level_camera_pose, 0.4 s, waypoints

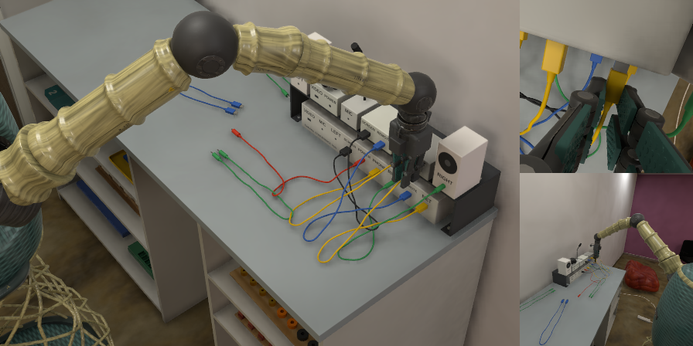R 276 1201 1258, 1 100 1, 62 0 -78, 13. Base. Camera 2202, -3 68 73, 100 4 0
R569800565501600501562500422013 B500500500

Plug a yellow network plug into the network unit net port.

R572800567501600501562500422000
